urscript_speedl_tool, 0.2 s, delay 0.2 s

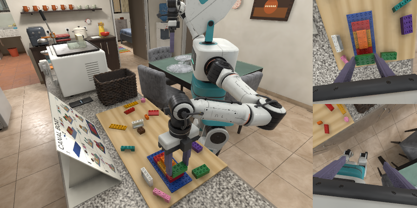R 95 268 1144, 0 100 0, 8 0 100, 128. L 61 514 400, 0 100 0, 86 0 51, 62. Base. Camera 601, -2 52 85, 100 3 0

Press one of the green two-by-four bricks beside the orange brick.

speedl(in_tool([0.000, 0.000, 0.000, 0.00, 0.00, 0.00]), a=5) # right
rq_move(0) # right
speedl(in_tool([0.001, 0.004, 0.036, 0.00, 0.00, 0.00]), a=5) # left
rq_move(150) # left
set_base([0.000, 0.000, 0.00])
